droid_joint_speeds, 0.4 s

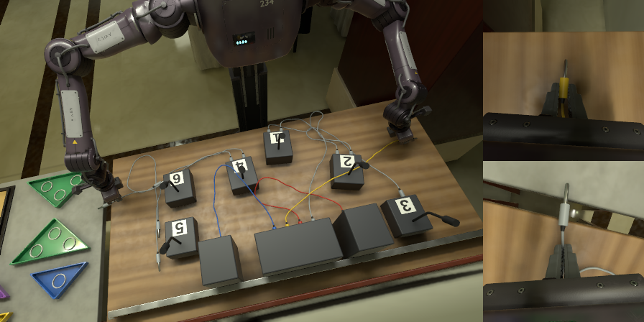R joints 55 83 -96 75 -47 -1 157, 341 -612 28, 4 -12 -99, -95 -31 0, 3. L joints -17 56 -4 92 -50 -61 152, 346 540 15, 6 50 -86, 99 -11 0, 13. Torso joints 828. Base. Camera 803 -125 976, -47 1 -88, 19 98 -9

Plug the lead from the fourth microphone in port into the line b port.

[0.04, 0.04, 0.04, 0.21, 0.01, -0.16, -0.31, 1.00, 0.00, 0.00, 0.00, 0.00, 0.00, 0.00, 0.00, 0.94, 0.000, 0.000, 0.000, 0.000]
